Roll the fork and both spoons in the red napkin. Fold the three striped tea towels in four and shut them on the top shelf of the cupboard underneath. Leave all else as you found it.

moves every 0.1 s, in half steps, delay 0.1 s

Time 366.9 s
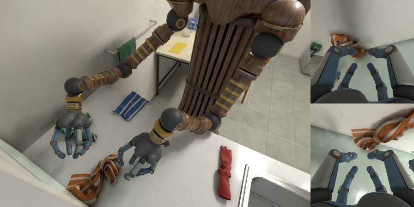C548 R415658322500562421571444457050t500465679i535500678m500535679r465500679e450656467 L476664309443574466581547466056t500538679i538500678m500463679r463500679e581679380

R494528483510526502500
R494530481512528502500
R494528481513528501500
R493528480513530501500
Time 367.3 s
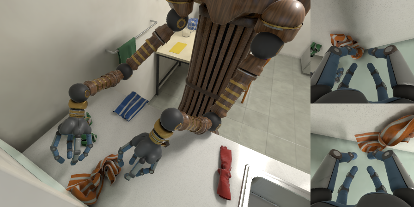C548 R412665318486568428562449440050t500465679i535500678m500535679r465500679e452656462 L476664309443575466582547466056t500538679i538500678m500463679r463500679e581679380

R493528480512530502500
R493530480512528502500
R494530481512528502500
R494538483510522502500
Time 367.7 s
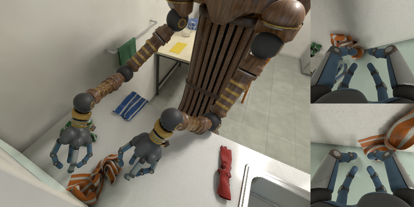C548 R410671315473573437549454426050t500465679i535500678m500535679r465500679e454653453 L476664309443575466582547466056t500538679i538500678m500463679r463500679e581679380

R494548483506516502500
R493550485
R494548487
R497536490
